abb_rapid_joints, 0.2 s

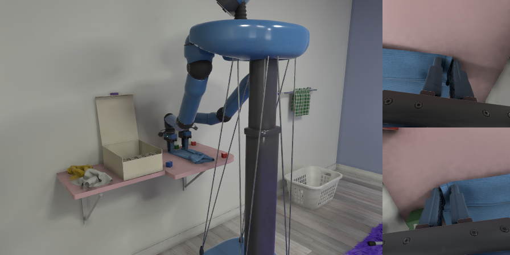R joints -16 33 57 0 -90 -74, 618 -65 16, 0 0 -100, -100 0 0, 18. L joints -17 32 58 0 -90 -73, 615 60 16, 0 0 -100, 100 0 0, 18. Torso joints 704. Base. Camera -900 1022 556, 78 -59 -21, -60 -80 -1
T_ROB_R: MoveAbsJ [-16.0,32.8,57.3,0.0,-89.5,-73.8], vmax, fine, tool0;
T_ROB_R: g_MoveTo 17.8;
T_ROB_L: MoveAbsJ [-16.7,32.2,58.3,-0.2,-89.7,-73.0], vmax, fine, tool0;
T_ROB_L: g_MoveTo 17.7;
Set_torso [703.9];
Set_base [0.0,0.0,0.0];

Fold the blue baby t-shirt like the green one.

T_ROB_R: MoveAbsJ [-16.3,32.4,57.7,-0.3,-89.6,-73.7], vmax, fine, tool0;
T_ROB_R: g_MoveTo 15.3;
T_ROB_L: MoveAbsJ [-16.8,31.9,58.7,-0.2,-89.9,-73.0], vmax, fine, tool0;
T_ROB_L: g_MoveTo 15.3;
Set_base [0.1,0.0,0.0];
